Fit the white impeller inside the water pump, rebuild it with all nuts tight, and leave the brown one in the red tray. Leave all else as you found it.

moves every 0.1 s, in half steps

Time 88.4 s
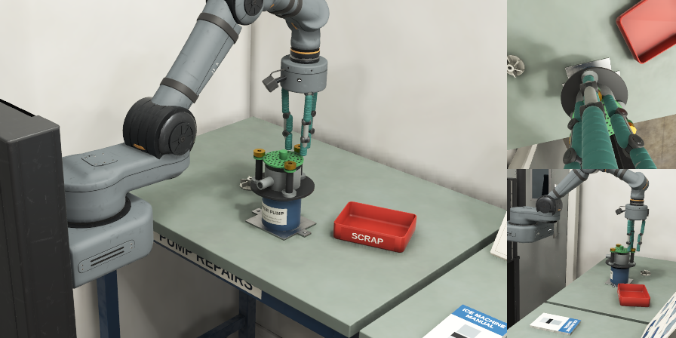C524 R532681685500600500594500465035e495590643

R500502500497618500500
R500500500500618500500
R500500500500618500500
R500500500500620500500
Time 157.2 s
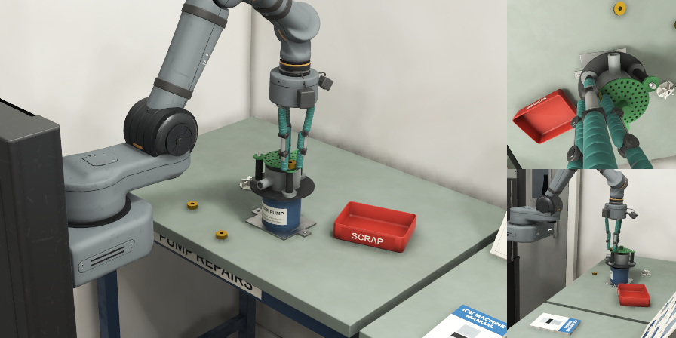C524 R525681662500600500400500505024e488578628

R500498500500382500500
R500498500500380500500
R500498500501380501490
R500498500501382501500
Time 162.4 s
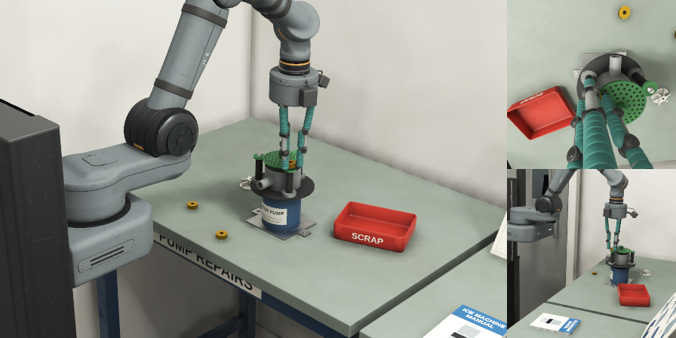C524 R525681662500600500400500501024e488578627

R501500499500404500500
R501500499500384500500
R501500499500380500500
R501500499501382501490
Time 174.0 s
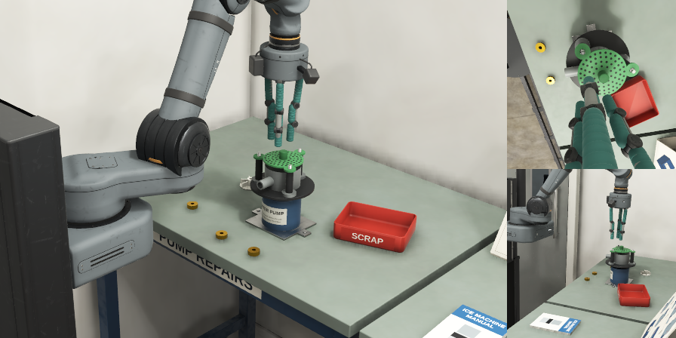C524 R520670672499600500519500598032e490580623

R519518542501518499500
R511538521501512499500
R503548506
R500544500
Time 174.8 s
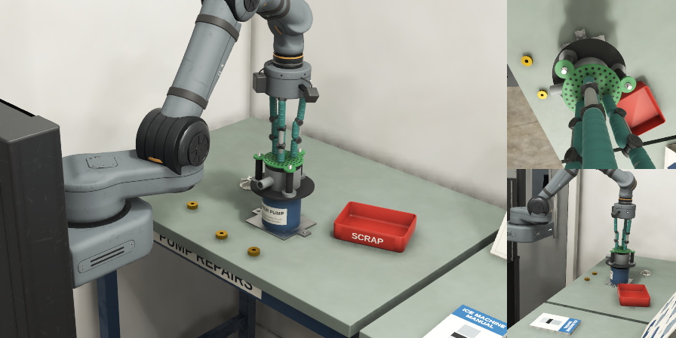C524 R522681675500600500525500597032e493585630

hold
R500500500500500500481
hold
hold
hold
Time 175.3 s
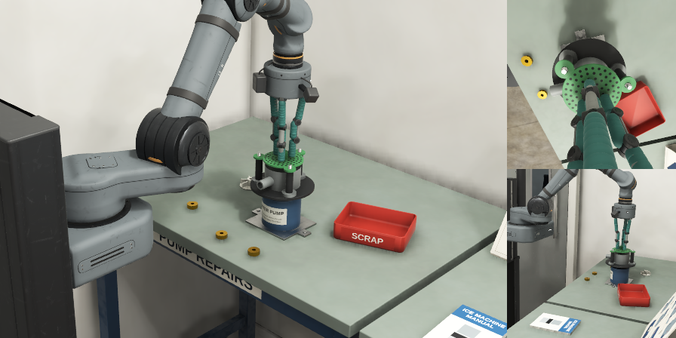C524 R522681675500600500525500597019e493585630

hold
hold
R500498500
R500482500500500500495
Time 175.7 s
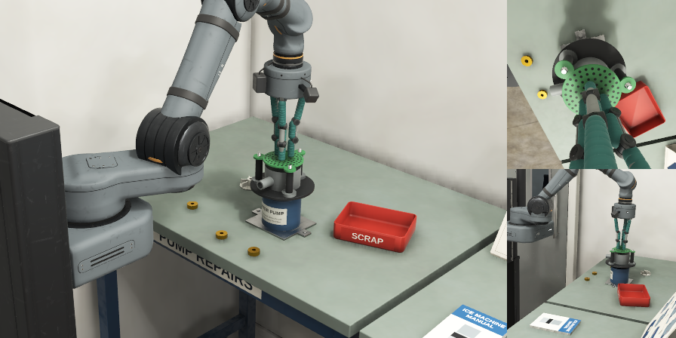C524 R522681675500600500525500597017e493585630

R500464500
R500454500
R497454503
R484462512
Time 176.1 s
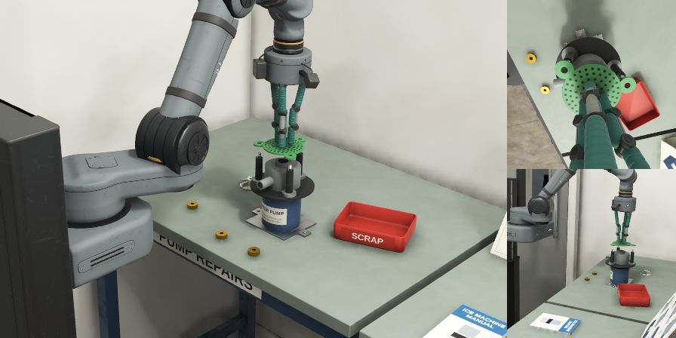C524 R522672675500600500525500597017e492583628

R463474526
R437498545
R415520560
R404536566
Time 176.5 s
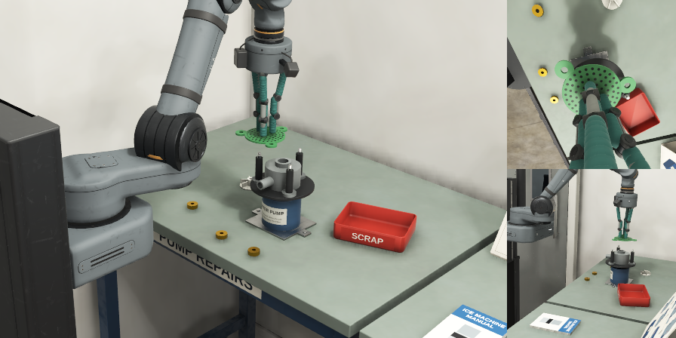C524 R509671684500600500525500597017e485583633

R405542568
R405548565500500500500
R406554563
R408558565
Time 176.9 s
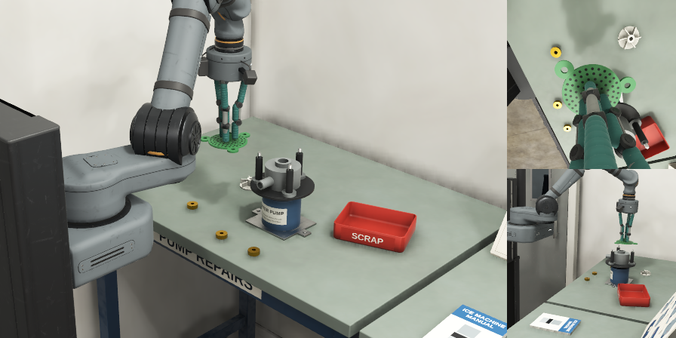C524 R489682699500600499525501597017e476587646

R411560565e460540558
R413562562
R416566559
R417572557
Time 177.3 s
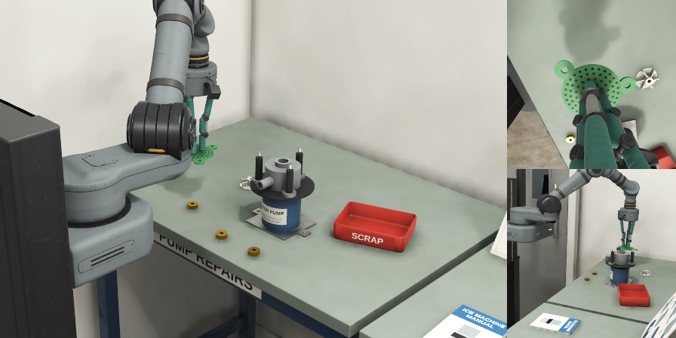C524 R469696712500600499525501597017e466597661

R423578554
R440584545
R459584533
R481574518
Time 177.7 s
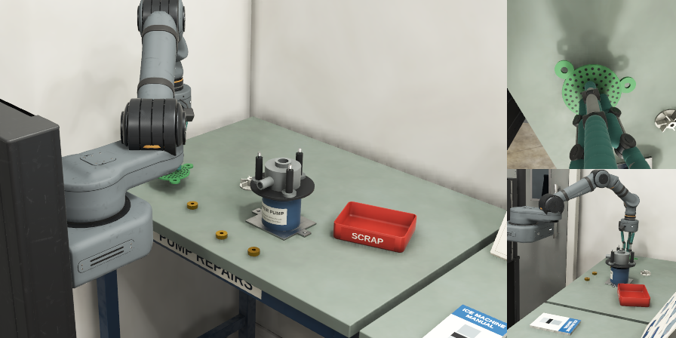C524 R455714722500600499525501597017e457610673

R497558506
R503532500
hold
hold
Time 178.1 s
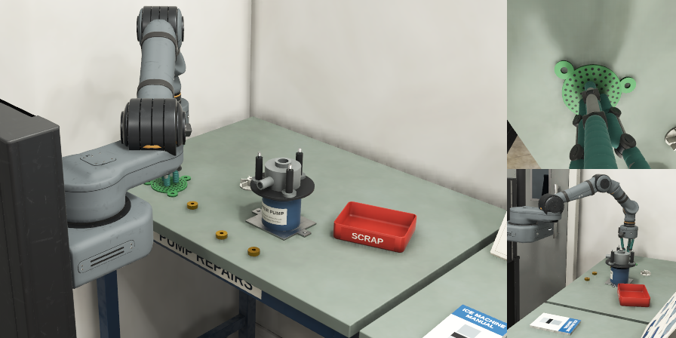C524 R454721723500600500525500597017e456614675

R503504500499500499514
hold
R503502500
R501492499
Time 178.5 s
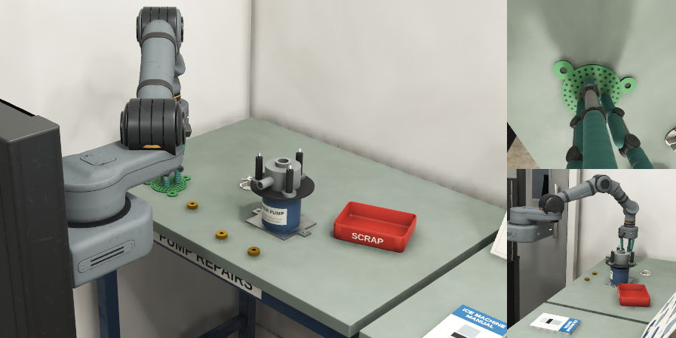C524 R454721723501600500525500597030e456615675

R501462499
R504432498500504500500
R521424492500522500500
R543430480500540500500
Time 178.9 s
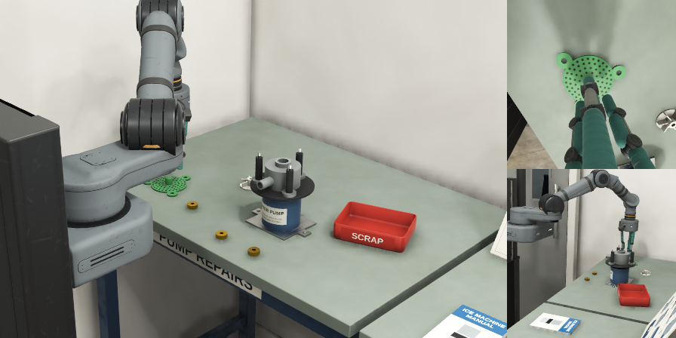C524 R456709722501600500532500595031e457607671

R569436466499550501497
R587438458499552501500
R597442453500552500500
R600446451499550499500
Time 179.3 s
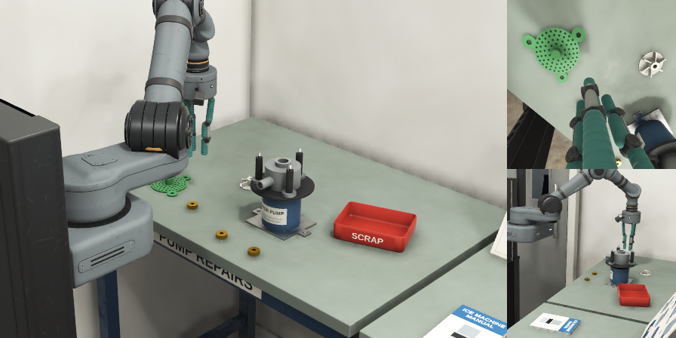C524 R474696714500600501566499576028e468596660

R601448449497550500500
R601452452497552500500
R603456450499552499500
R603458450500550500500
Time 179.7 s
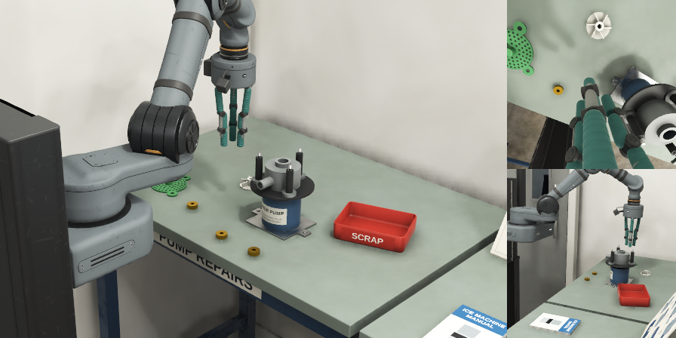C524 R496685702500600500590500544028e480590650

R605460450500550500500
R608464450499550499500
R605472450499550499500
R598480452499552499500
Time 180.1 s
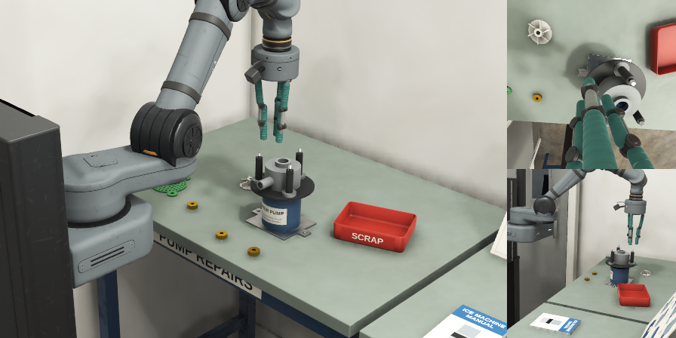C524 R520677691500600500600500507028e491589642

R575498463500550500500
R551516474500548500500
R525532488499530499500
R507542498e511516502
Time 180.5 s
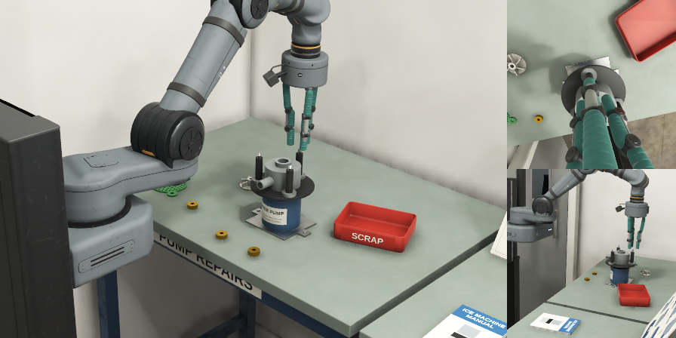C524 R532679685500600500597500475028e498591640

R499540501
R500530500
R500516500
hold
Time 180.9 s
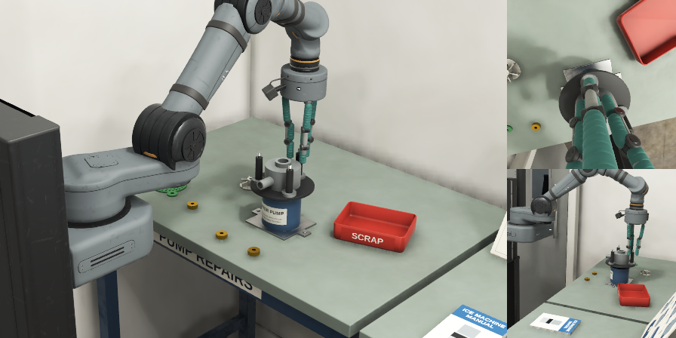C524 R532686685500600500597500475028e499594640

R500500500
hold
R500500500500500500484
hold
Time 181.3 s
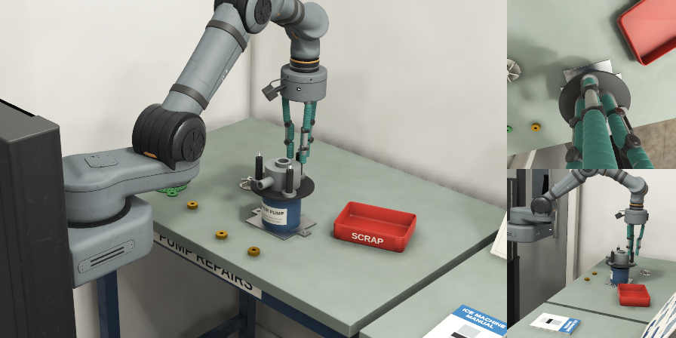C524 R532686685500600500597500475028e499594640

hold
hold
hold
hold
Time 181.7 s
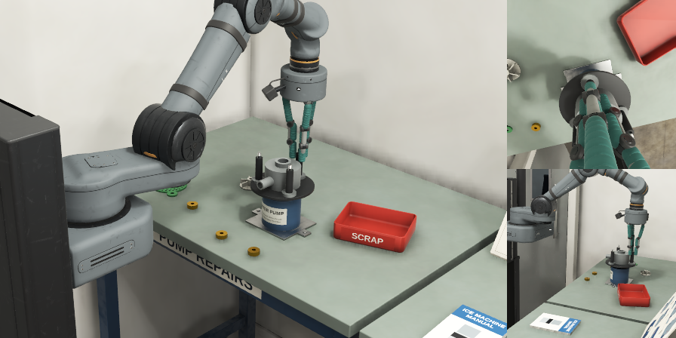C524 R532686685500600500597500475015e499594640

R500496500
R500480500
R500462500
R500450500
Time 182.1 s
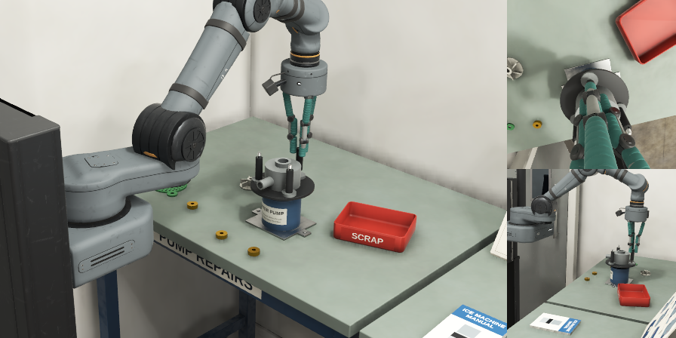C524 R532682685500600500597500475015e498592640

R500446500
R500446500
R500446500
R500448500
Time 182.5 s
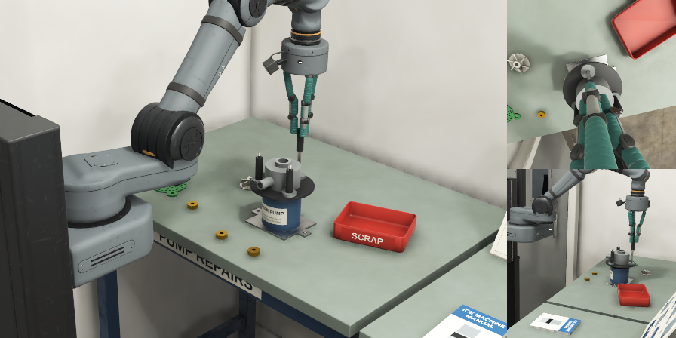C524 R532670685500600500597500475015e496590638

R496454502
R481474512
R463498523
R434528537
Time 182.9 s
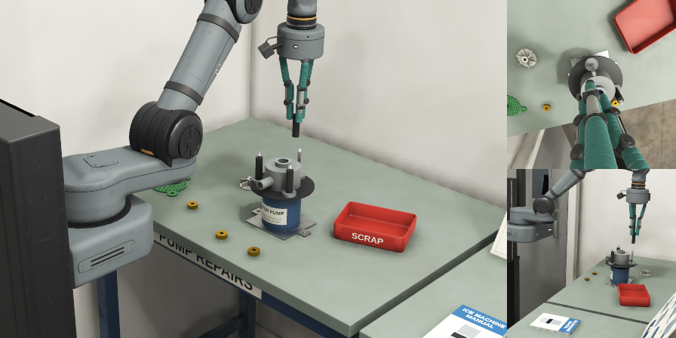C524 R528664687500600500597500475015e494588640

R414552546
R409566549
R410570550
R413574548
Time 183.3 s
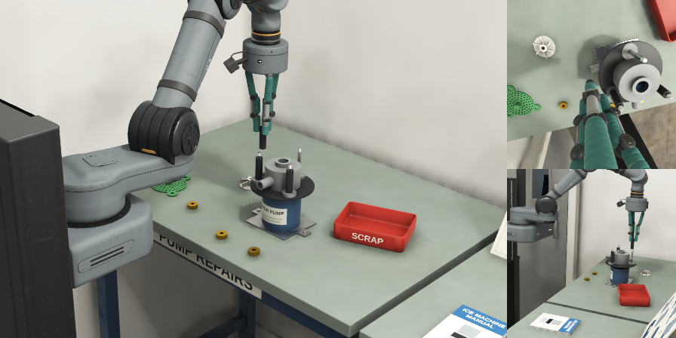C524 R509677698501600499597499475015e485589647

R414578546
R418584544
R424586541
R439590534
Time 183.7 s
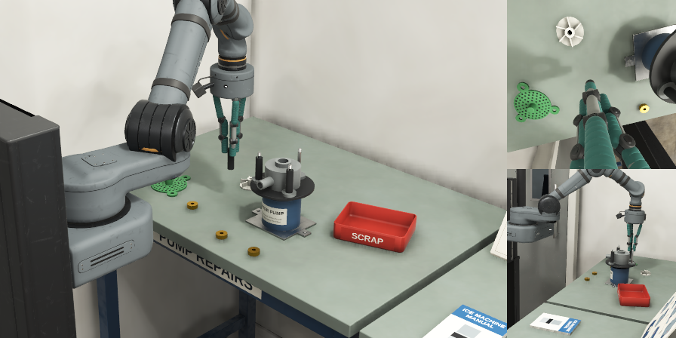C524 R491696708500600499597499475015e477595658

R456588525
R478574512
R494560503e505536515
R503532500
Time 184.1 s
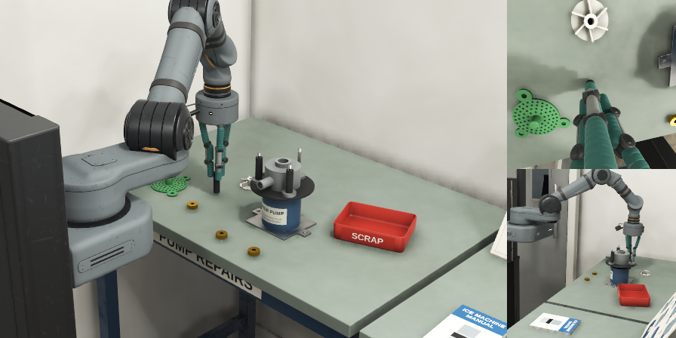C524 R484712711500600500597499475015e475604665

hold
hold
hold
R503504500500500500513
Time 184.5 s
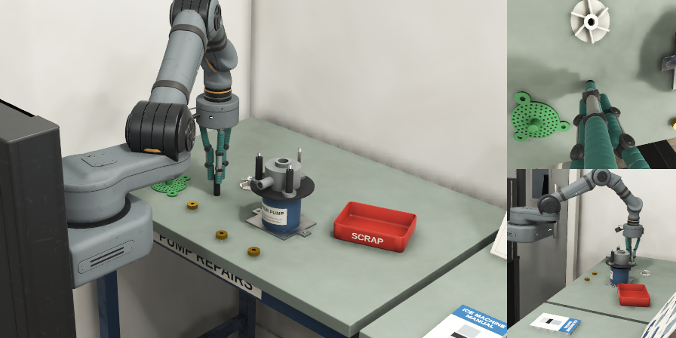C524 R484713711500600500597500475015e475605665

hold
R501502499
R500498500
hold
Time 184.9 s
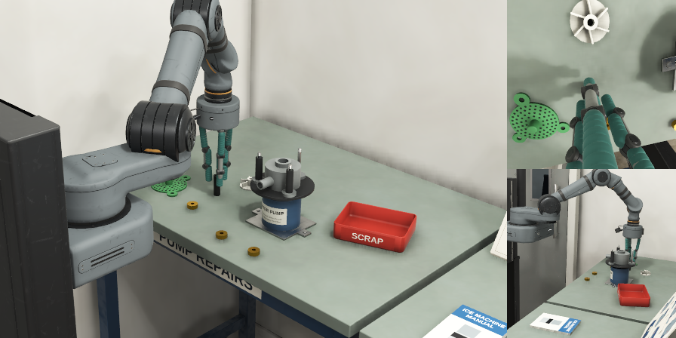C524 R485714711500600500597500475028e475605665

hold
R500480500
R500446500
R507422493
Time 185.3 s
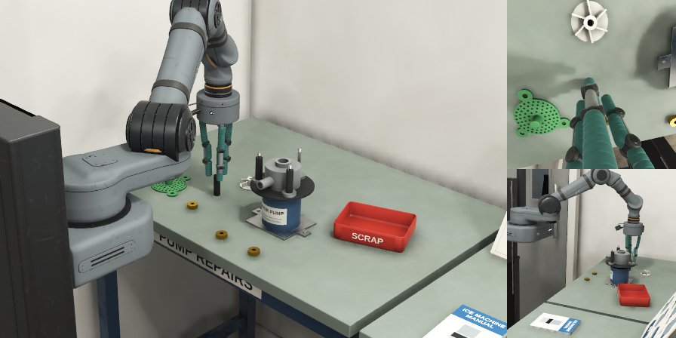C524 R485708711500600501597500475028e475602663

R517414478499498501500
R531416458
R546418441
R555424428499498499500
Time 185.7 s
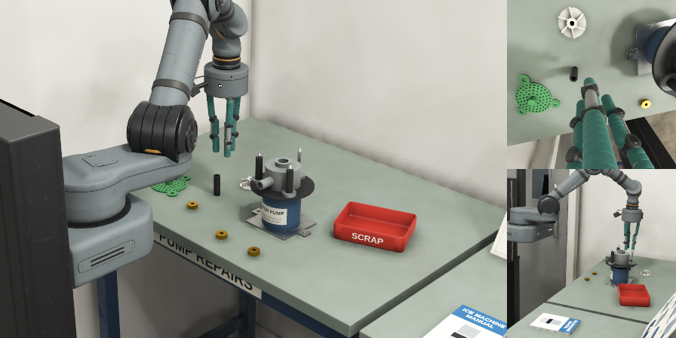C524 R491690703500600501597500476028e477591651

R560428420
R560438417499498501500
R562452418
R552478431497498500500
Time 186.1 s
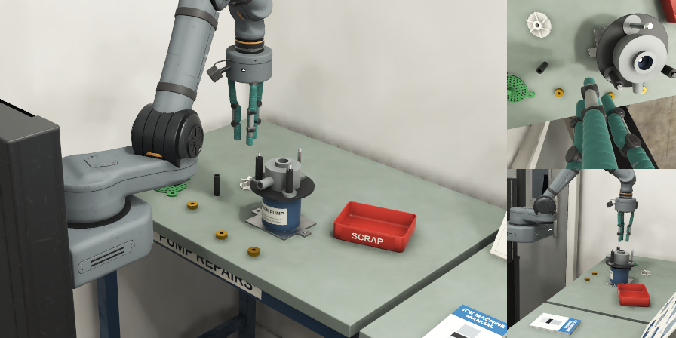C524 R504676685500600501597500477028e482582634

R538506450
R520530472
R508544488
R501544499
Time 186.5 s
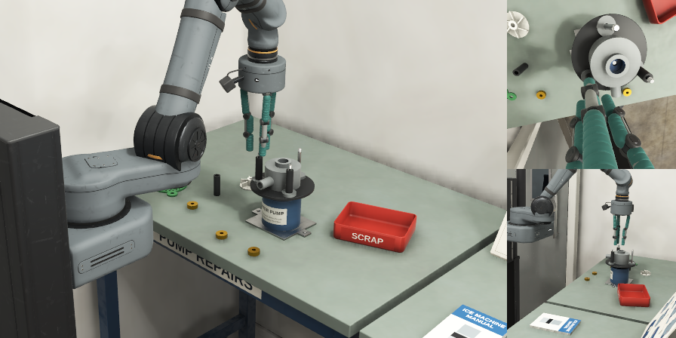C524 R509681678500600500598500478028e485582631

R500536500
R500522500
R500508500
hold
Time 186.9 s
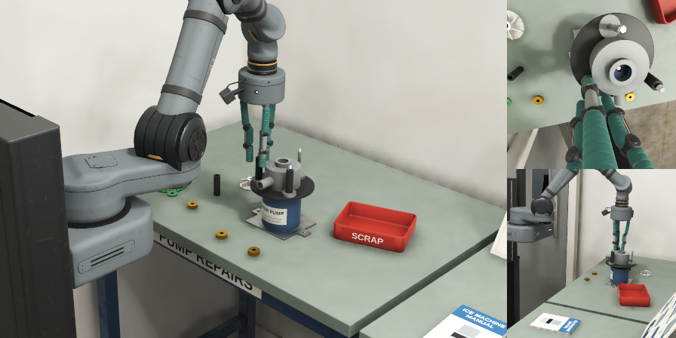C524 R509686678500600500598500478028e486583633

hold
R500500500500500500484
hold
hold
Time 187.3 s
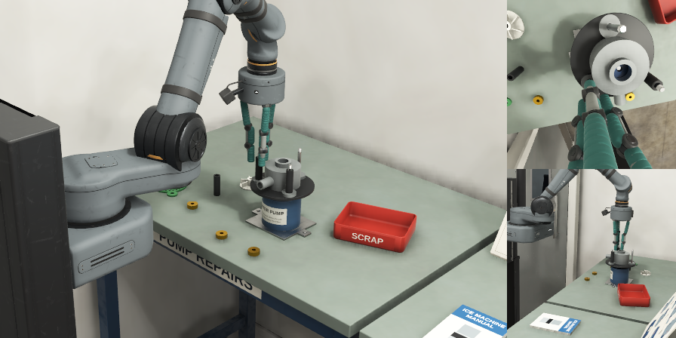C524 R509686678500600500598500478017e486583633

hold
hold
hold
R501490499
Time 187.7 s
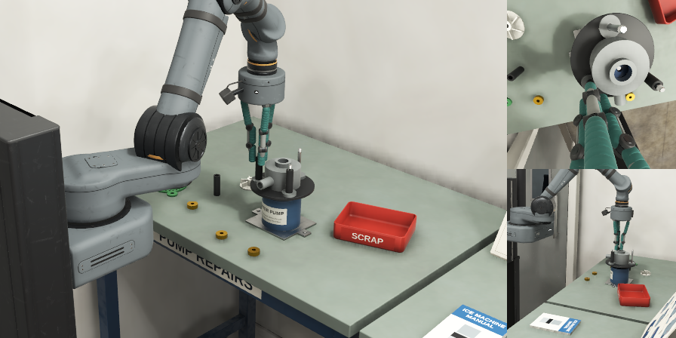C524 R509686678500600500598500478015e486583633

R500470500
R500454500
R500446500
R500446500
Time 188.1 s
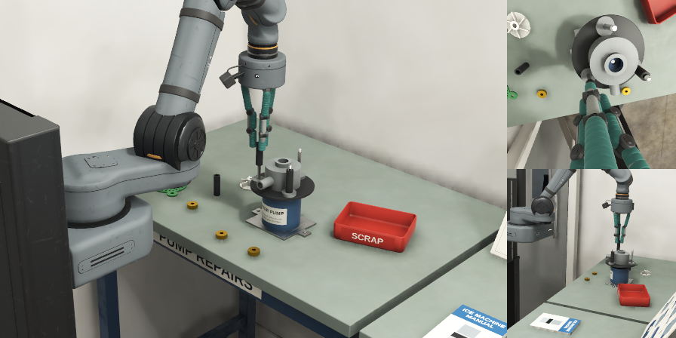C524 R509676678500600500598500478015e485581630

R500446500
R500446500
R500448500
R492476509
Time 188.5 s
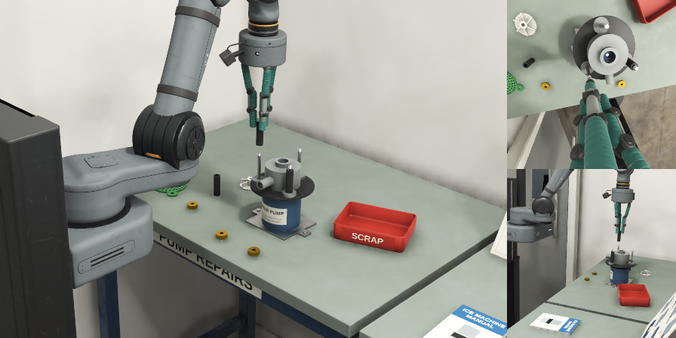C524 R509665678500600500597500478015e483578628

R477518522
R461564537
R450596546
R445612548
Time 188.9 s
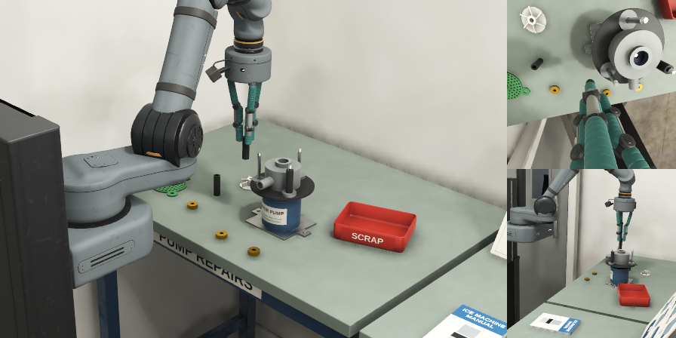C524 R500680687500600499598500478015e481582636

R447618546
R452618540e494550563
R463614531
R477598519
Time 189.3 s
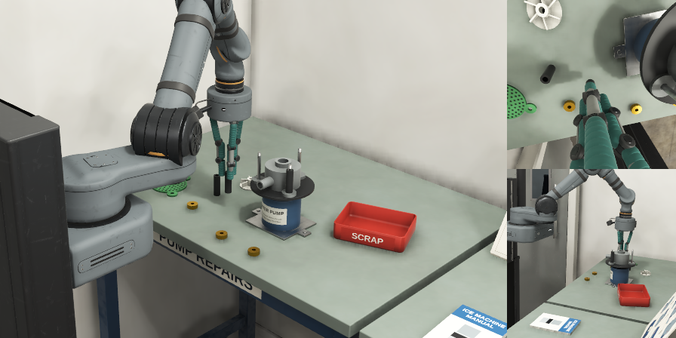C524 R491705695500600499598500478015e480592650

R489576509
R497548500
R501520499
R501506499
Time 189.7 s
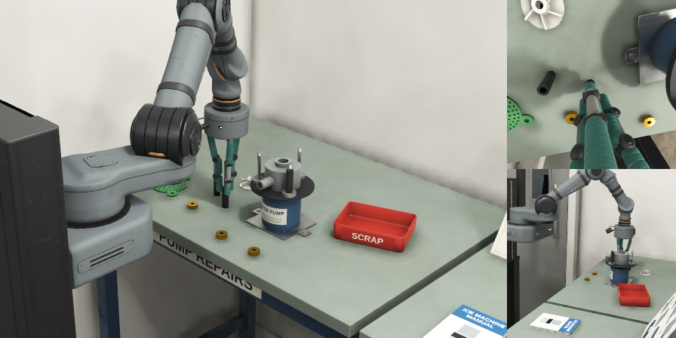C524 R490713695500600501598500478015e480598655

hold
hold
R501504499500500500513
R501502499
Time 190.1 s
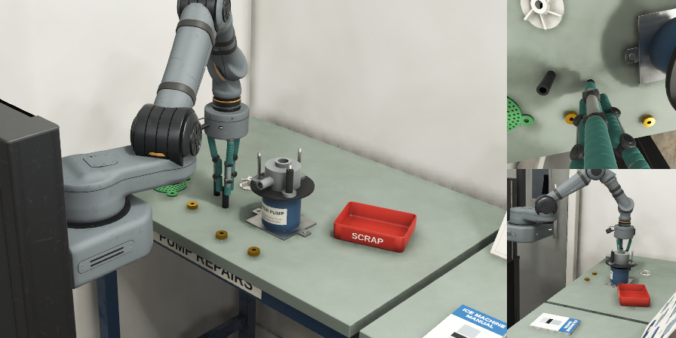C524 R490713695500600500598500478018e480598655

hold
R500492503
R499464501
R500434500
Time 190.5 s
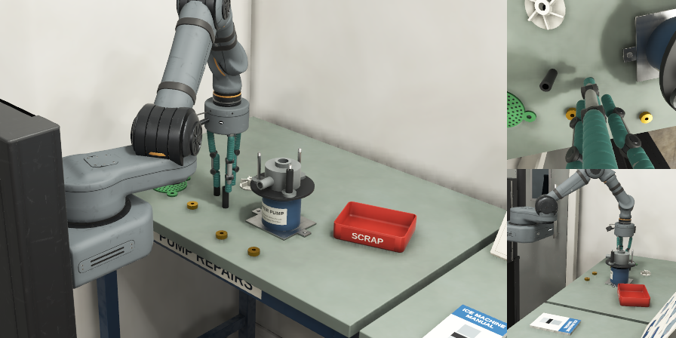C524 R490708695500600500598500478028e480596654

R504416496
R510406493500502500500
R523402481
R537402466497502500500
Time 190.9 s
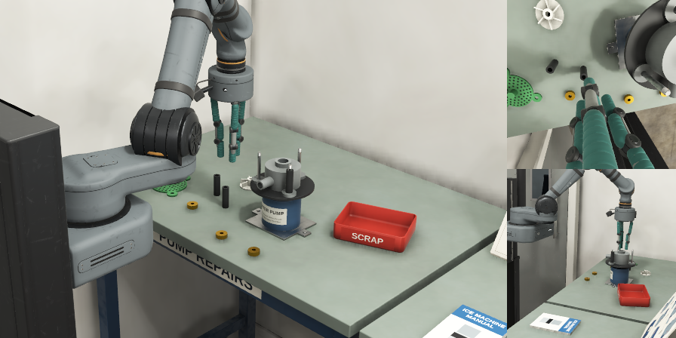C524 R494687692500600501597500477028e478586644

R555414450497504500500
R567432439499504501500
R579452429499504501500
R585470423
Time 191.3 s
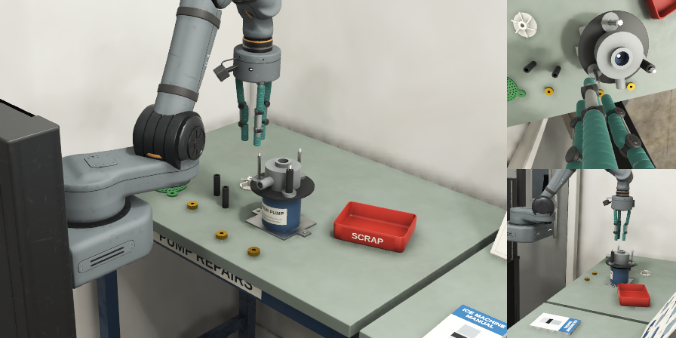C524 R509674678500600501597500474028e483580630

R584492420497502500500
R580508424499504499500
R563522444500504500500
R542530463500504500500
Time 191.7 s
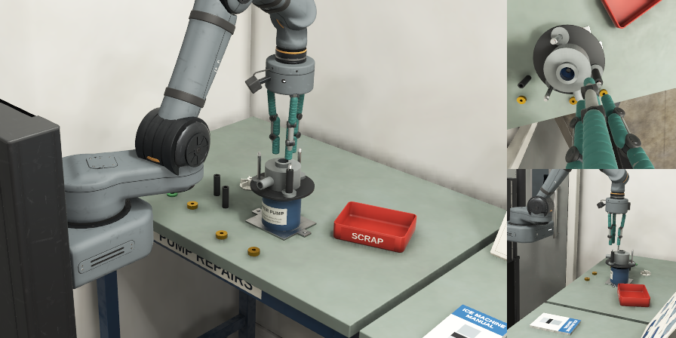C524 R524676664499600501596501472028e491579621

R519540482499502499500
R504544496
R500540500
R500530500
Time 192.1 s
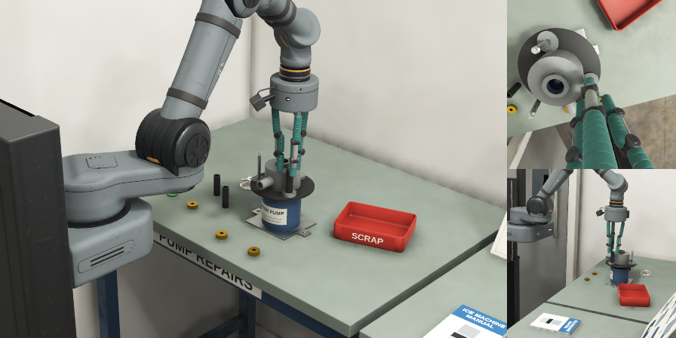C524 R525685662500600500596500472028e494582622

R500516500
R500504500
hold
hold
R500500500500500500484
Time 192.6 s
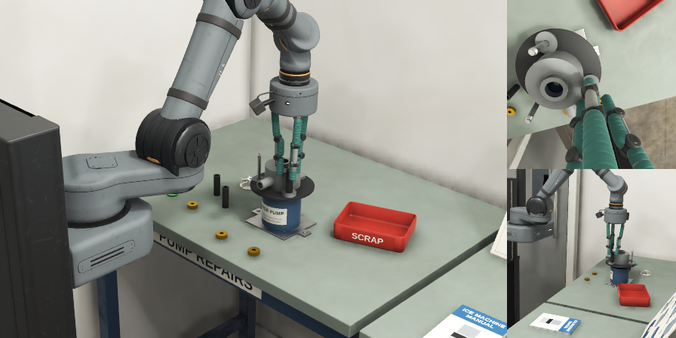C524 R525686662500600500596500472028e495582623

hold
hold
hold
hold
